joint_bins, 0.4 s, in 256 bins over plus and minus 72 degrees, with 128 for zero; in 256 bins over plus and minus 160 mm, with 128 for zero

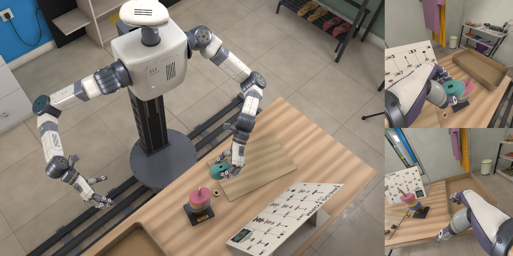R joints -45 48 47 112 106 -52 9, 381 -432 286, 20 74 -64, 97 -26 0, 96, tips 15 -12 123, 21 106 124, 4 106 125, -13 107 122, -28 104 102. L joints 48 30 -46 102 61 -59 49, 575 3 328, -15 -64 -76, -97 25 -1, 42, tips 16 -12 125, 20 -67 125, 4 -71 126, -13 -72 122, -27 -65 109. Torso joints 761. Base. Camera 1061 -454 1673, -45 29 -84, 55 84 0

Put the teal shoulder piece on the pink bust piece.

128 128 128 128 128 128 128 255 128 128 128 128 128 128 128 128 128 128 128 128 128 128 128 136 110 120 118 117 127 137 72 128 128 128 128 128 128 128 128 128 128 128 128 128 128 128 127 128 128 128
